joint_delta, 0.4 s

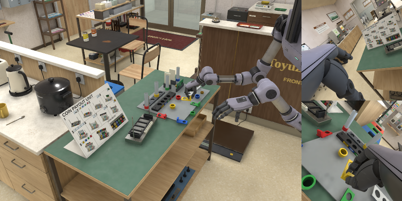R joints 12 2 79 -11 -57 22, 550 -318 102, -1 1 -100, 95 -33 -1, 4, tips 15 37 124, 21 56 126, 5 56 125, -12 41 58, -27 38 54. L joints 0 12 138 7 -80 11, 470 294 367, 34 -3 -94, -94 -3 -33, 96, tips 15 12 123, 26 -105 124, 5 -106 125, -16 -106 122, -40 -102 103. Torso joints 669. Base. Camera 794 1322 1116, 2 -84 -53, -100 -1 -3

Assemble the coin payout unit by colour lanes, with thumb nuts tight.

R509543531672466279496t504528487i499483493m500486493r500500499l500501499 L501500500499500499500 B500500500
